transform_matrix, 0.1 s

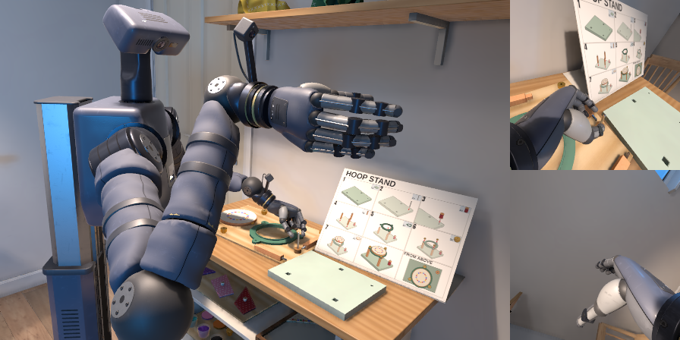R 427 -469 555, 99 -13 0, -13 -99 -7, 96, tips 15 -12 123, 21 106 124, 4 106 125, -13 107 122, -28 104 102. L 507 223 67, 20 -72 -66, -95 -31 4, 14, tips 15 -27 124, 16 -68 125, 6 -44 74, -10 -40 66, -22 -39 59. Base. Camera 227 -932 600, 11 96 -26, 99 -10 4
right matrix: -0.011 -0.134 0.991 0.427 -0.066 -0.989 -0.135 -0.469 0.998 -0.067 0.002 0.555; gripper: 0.096; thumb: 0.015 -0.012 0.123; index: 0.021 0.106 0.124; middle: 0.004 0.106 0.125; ring: -0.013 0.107 0.122; little: -0.028 0.104 0.102
left matrix: 0.233 -0.951 0.203 0.507 -0.620 -0.306 -0.723 0.223 0.749 0.043 -0.661 0.067; gripper: 0.014; thumb: 0.015 -0.027 0.124; index: 0.016 -0.068 0.125; middle: 0.006 -0.044 0.074; ring: -0.010 -0.040 0.066; little: -0.022 -0.039 0.059
base: 0.000 0.000 0.000

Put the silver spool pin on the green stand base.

right matrix: -0.010 -0.134 0.991 0.428 -0.066 -0.989 -0.135 -0.470 0.998 -0.067 0.001 0.555
left matrix: 0.221 -0.952 0.213 0.508 -0.614 -0.305 -0.728 0.219 0.758 0.031 -0.652 0.059; gripper: 0.010; thumb: 0.015 -0.030 0.125; index: 0.015 -0.065 0.126; ring: -0.010 -0.041 0.066; little: -0.021 -0.040 0.058
